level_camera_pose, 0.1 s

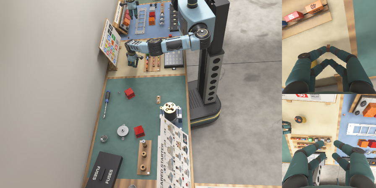R -219 1042 1529, 0 100 0, 1 0 100, 22, tips 19 -19 131, 19 19 131, -19 16 131, -19 -16 131. L -263 1291 1244, -8 100 4, -40 1 -92, 2, tips 19 7 130, 19 -11 131, -19 -5 130, -19 5 130. Base. Camera 2124, -13 80 59, 99 16 0
R445761632500600500501500600022t500500500i500500500m500500500r500500500 L434823561492600504460501408002t500500500i500500500m500500500r500500500 B500500500

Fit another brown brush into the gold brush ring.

L435812559492600505463501407000t500487493i500524487m500519489r500481489
